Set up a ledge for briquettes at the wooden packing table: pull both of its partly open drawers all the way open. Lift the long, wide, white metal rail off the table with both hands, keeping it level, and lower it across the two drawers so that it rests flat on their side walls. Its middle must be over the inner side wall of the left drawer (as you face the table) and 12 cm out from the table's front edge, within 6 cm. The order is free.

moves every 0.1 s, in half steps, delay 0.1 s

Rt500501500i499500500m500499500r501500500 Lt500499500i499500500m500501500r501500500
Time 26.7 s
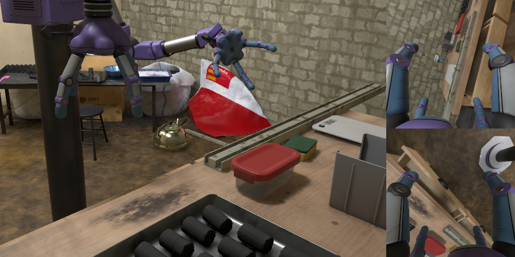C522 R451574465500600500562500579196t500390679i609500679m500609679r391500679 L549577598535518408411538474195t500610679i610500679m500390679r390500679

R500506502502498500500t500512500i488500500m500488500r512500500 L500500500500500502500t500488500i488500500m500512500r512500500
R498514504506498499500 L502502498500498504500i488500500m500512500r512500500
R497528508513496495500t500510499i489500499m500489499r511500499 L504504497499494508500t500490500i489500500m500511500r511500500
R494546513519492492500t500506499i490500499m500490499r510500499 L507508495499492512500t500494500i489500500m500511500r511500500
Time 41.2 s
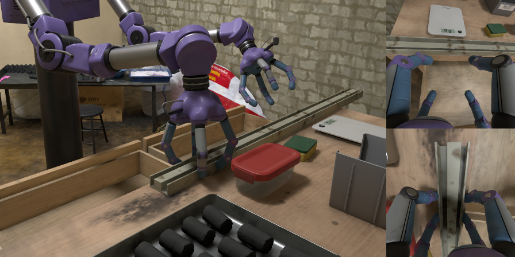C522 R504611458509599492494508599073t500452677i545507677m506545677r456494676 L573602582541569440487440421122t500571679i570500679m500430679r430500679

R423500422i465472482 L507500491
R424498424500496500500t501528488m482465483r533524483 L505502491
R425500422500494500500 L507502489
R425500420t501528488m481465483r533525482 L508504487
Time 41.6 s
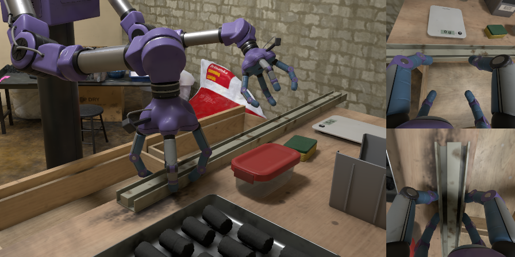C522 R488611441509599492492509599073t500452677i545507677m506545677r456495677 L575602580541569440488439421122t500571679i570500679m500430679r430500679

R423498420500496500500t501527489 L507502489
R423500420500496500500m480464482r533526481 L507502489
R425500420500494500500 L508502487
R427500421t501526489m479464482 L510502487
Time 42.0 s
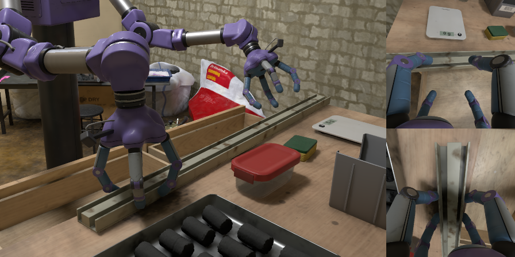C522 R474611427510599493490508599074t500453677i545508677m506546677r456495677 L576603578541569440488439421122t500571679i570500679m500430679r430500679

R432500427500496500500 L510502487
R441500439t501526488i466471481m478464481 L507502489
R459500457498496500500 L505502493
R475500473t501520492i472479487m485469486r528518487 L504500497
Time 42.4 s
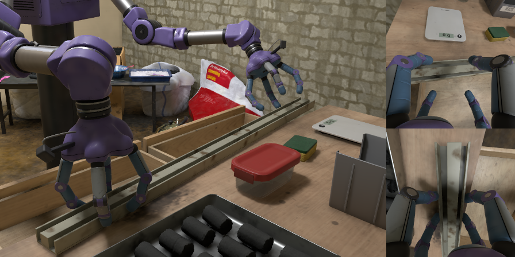C522 R460611412510599493487508599073t500453677i545508677m505546677r456495676 L578603575541569441488440421122t500571679i570500679m500430679r430500679

R488500486t500507498i491496497m496490497r509504497 L502500498
Rt500499500i501500500m500501500r499500500
Rt500497500i503500500m500503500r497501500
Rt500495500i505499500m499505500r495501500
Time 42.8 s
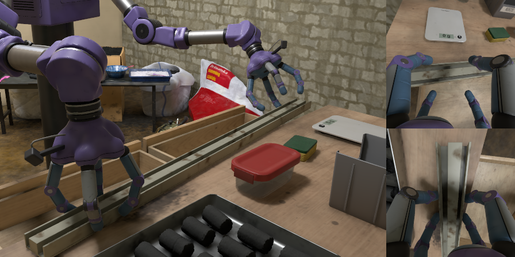C522 R459611410510599493486509599077t500451677i546509677m507547677r455494677 L578603575541569441488440421122t500571679i570500679m500430679r430500679

Rt500486501i515495501m496514501r484504501
Rt500486501i517495501m495516501r481505501
Rt500493501i511493501m495510501r487505501
Ri504495501r496503501
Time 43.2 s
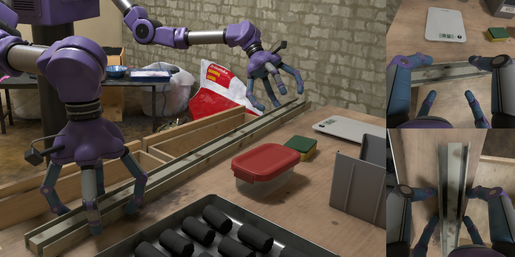C522 R459611410510599492486509599104t500437678i561505678m502561678r439498678 L578603575541569441488440421122t500571679i570500679m500430679r430500679

hold
R502500502t500499501i500498501r500500501
R507498507502502500500
R514498516t500499500
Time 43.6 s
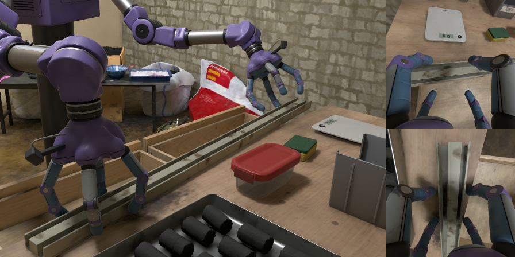C522 R459611410510599492486509599105t500438679i563500679m500562678r437500679 L578603575541569441488440421122t500571679i570500679m500430679r430500679

R526496531500504500500
R535496544500504502500
R540500551
R540504549502500502500
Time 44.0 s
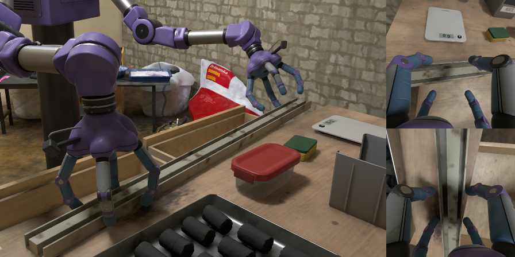C522 R465610417509599493489508599106t500437679i563500679m500562678r437500679 L578603575541569441488440421122t500571679i570500679m500430679r430500679

R530506538 L500500500
R519504522
R507502509
R504500502
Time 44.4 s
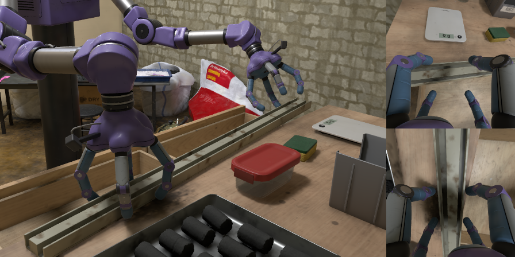C522 R470611424508599493489508599106t500437679i563500679m500562678r437500679 L578603575541569441488440421122t500571679i570500679m500430679r430500679

hold
Rt500506500i494500500m500495500r506500500
Rt500512500i488500500m500489500r512500500
Rt500512500i488500500m500489500r512500500
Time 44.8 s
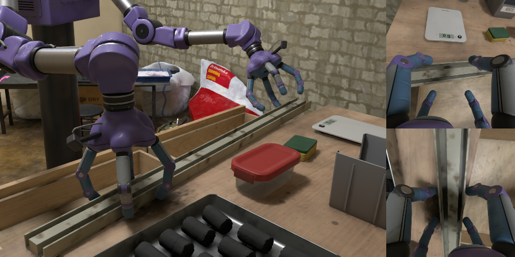C522 R471611425508599493489508599096t500443679i558500679m500558679r442500679 L578603575541569441488440421122t500571679i570500679m500430679r430500679

Rt500512500m500489500r512500500
Rt500504500i498500499m499500500r503500500
Rt500511496i483499494m499485495r515501495
Rt500521491i466499486m499468487r530501487
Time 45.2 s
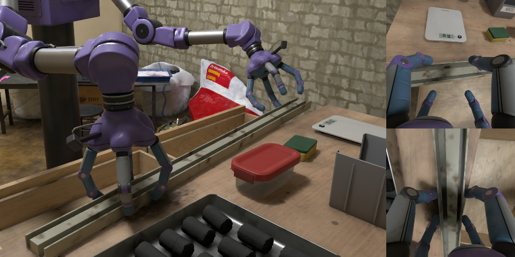C522 R471611424508599493489508599084t500450679i553501679m501553679r450499679 L578603575541569441488440421122t500571679i570500679m500430679r430500679

Rt500529487i456498480m499457481r541501481
Ri460495482m495461483r536504483
Ri464489484m490466485r531508486
Rt500526489i465486484m488467486r528511487
R500500500i465485484m487467486r528512487
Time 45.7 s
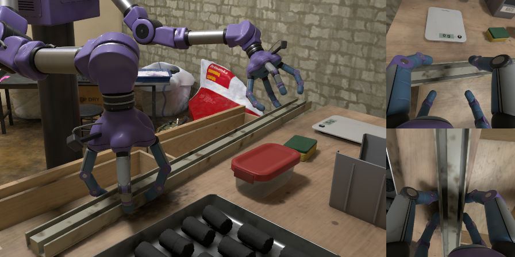C522 R471611425508599493488508599073t500453677i545508676m508545676r459494676 L578603575541569441488440421122t500571679i570500679m500430679r430500679

Ri465483484r528513487
Ri465482484m486467486r529514487
Ri465481484m485467485r529515486 L502504496
Ri465480484r529516486 L505512491
Ri465478483m484467485r529517486 L512522483
L519532474
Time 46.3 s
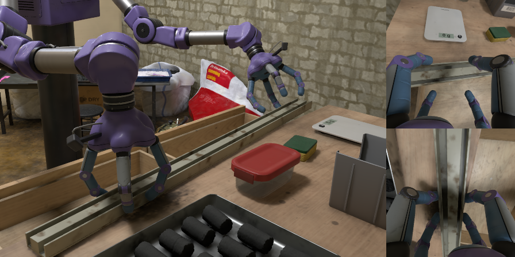C522 R470611425508599493488508599073t500453677i545507676m507545676r459494676 L579606573541569441488440421122t500571679i570500679m500430679r430500679

Ri465476483m483467485r529519486 L520536470t500495500i495500500m500505500r505500500
Rt501526489i465475483m482467485r529520485 L517534472
Rt501526489i465474483m481467485r529521485 L515524478t500488500i488500500m500512500r512500500
Rt501526489i465473482 L512516483t500497500i496500500m500504500r504500500
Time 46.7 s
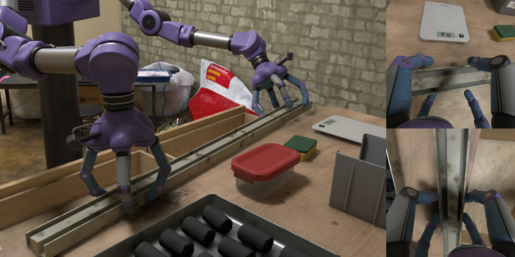C522 R470611424508599493489508599073t500453677i546507677m507545676r459494676 L583613567541569440488440421110t500565679i565500679m500435679r435500679

Rt501526489i465472482m480467485r530522485 L505510491t500492499i489500499m500511499r511500499
Rt501526489m479467485r530523484 Lt500498500i499500500m500501500r501500500
L500502500t500492499i491500499m500509499r509500499
Rt501526489m478467484r530525484 Lt500496501i497500501m500503501r503500501
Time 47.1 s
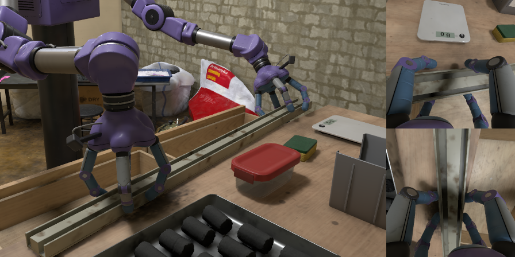C522 R470611424508599493489508599073t500453677i546507677m507545676r459494676 L584614566541569441488440421097t500558679i558500678m500442678r442500678

Lt500488500i489500500m500511500r511500500
Rt501526489m477467484r530526484 L500500500t500489501i489500501m500511501r511500501
Rt501526489m476466483 Lt500487500i488500500m500512500r512500500
Lt500501499i488500500m500512500r503500500
